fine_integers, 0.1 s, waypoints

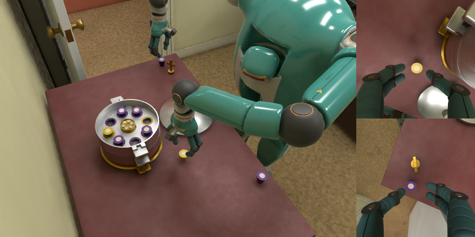R 249 -432 900, 0 1 -100, 93 37 0, 42, tips 0 -30 146, 12 29 147, -12 29 147. L 452 43 896, 2 1 -100, 31 -95 0, 43, tips 0 30 146, 12 -29 147, -12 -29 147. Base. Camera 772 508 1680, -36 -55 -75, -84 55 0
24947,-43185,89999,-17558,-25980,-104,4233,0,-3017,14579,1152,2919,14687,-1151,2932,14700,45183,4259,89640,-30968,-4860,-401,4265,0,3043,14572,1152,-2920,14653,-1151,-2945,14664,0,0,0

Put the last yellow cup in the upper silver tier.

23977,-45006,86709,-17620,-26067,-12,4238,0,-3027,14576,1152,2876,14681,-1152,2884,14694,44343,3376,86809,-31084,-4418,-156,4292,0,3053,14569,1151,-2930,14646,-1151,-2983,14656,16,0,-5
